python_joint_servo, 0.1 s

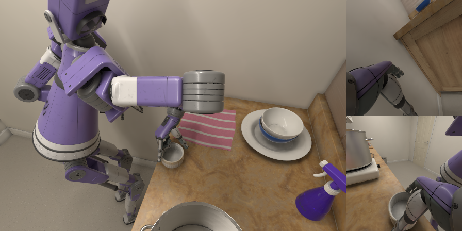R joints -39 129 31 134 -73 88 78, 218 -323 954, 0 -50 -86, -100 0 0, 71, tips 15 -12 123, 16 104 124, 6 43 75, -10 40 67. L joints -38 9 -8 134 -4 -23 1, 198 134 768, 22 -4 -98, -95 20 -22, 96, tips 15 12 123, 21 -106 124, 4 -106 125, -13 -107 122. Torso joints 458. Camera 26 -707 1591, 32 62 -72, 87 -49 -3
right.servo_j([-0.688, 2.254, 0.538, 2.340, -1.270, 1.545, 1.363])
right.gripper.move(0.071)
right.move_thumb(0.015, -0.012, 0.123)
right.move_index(0.016, 0.104, 0.124)
right.move_middle(0.006, 0.043, 0.075)
right.move_ring(-0.010, 0.040, 0.067)
left.servo_j([-0.666, 0.159, -0.138, 2.341, -0.070, -0.401, 0.026])
left.gripper.move(0.096)
left.move_thumb(0.015, 0.012, 0.123)
left.move_index(0.021, -0.106, 0.124)
left.move_middle(0.004, -0.106, 0.125)
left.move_ring(-0.013, -0.107, 0.122)
torso.move(0.458)

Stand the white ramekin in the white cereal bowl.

right.servo_j([-0.695, 2.256, 0.536, 2.337, -1.277, 1.537, 1.363])
right.move_index(0.016, 0.106, 0.124)
right.move_middle(0.006, 0.044, 0.075)
